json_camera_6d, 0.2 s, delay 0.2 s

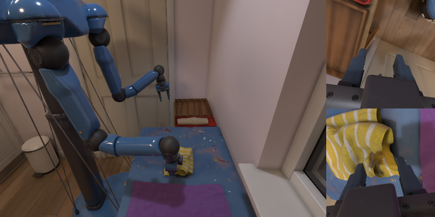R 48 278 809, 11 61 78, -14 79 -60, 57. L 12 -76 1295, 18 85 49, -98 22 -1, 51. Base. Camera 1504, -5 -87 -48
{"right": {"position": [0.048, 0.278, 0.809], "rotation": [0.985, 0.045, -0.169, -0.139, 0.788, -0.600], "gripper": 0.057}, "left": {"position": [0.012, -0.076, 1.295], "rotation": [0.117, 0.477, -0.871, -0.976, 0.218, -0.012], "gripper": 0.051}, "base": [0.000, 0.000, 0.000]}

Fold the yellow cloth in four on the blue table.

{"right": {"position": [0.049, 0.261, 0.806], "rotation": [0.984, 0.044, -0.172, -0.154, 0.694, -0.703], "gripper": 0.059}, "left": {"position": [0.012, -0.076, 1.295], "rotation": [0.117, 0.477, -0.871, -0.976, 0.218, -0.012], "gripper": 0.051}, "base": [0.000, 0.000, 0.000]}
